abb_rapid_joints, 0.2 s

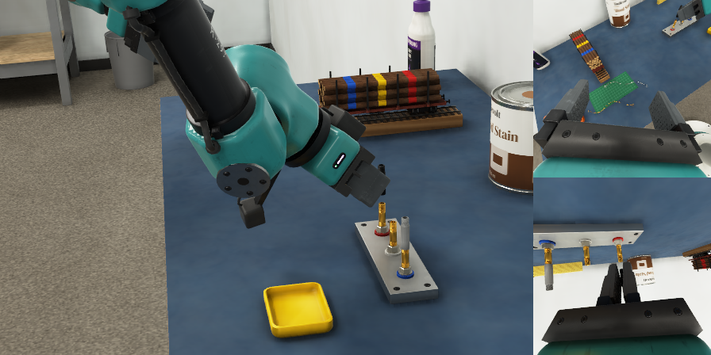R joints -9 51 108 -157 24 140, 719 -6 76, 69 20 -69, -28 96 0, 8. L joints 27 21 114 86 35 22, 554 369 177, 75 -45 -49, -62 -73 -28, 94. Camera 483 -888 475, 13 91 -39, 98 -16 -6
T_ROB_R: MoveAbsJ [-8.9,51.1,108.0,-157.4,24.1,140.3], vmax, fine, tool0;
T_ROB_R: g_MoveTo 7.7;
T_ROB_L: MoveAbsJ [27.2,20.7,114.4,86.1,34.7,22.0], vmax, fine, tool0;
T_ROB_L: g_MoveTo 94.0;

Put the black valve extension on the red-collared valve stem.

T_ROB_R: MoveAbsJ [-8.6,51.7,107.8,-158.4,24.5,140.9], vmax, fine, tool0;
T_ROB_R: g_MoveTo 0.0;
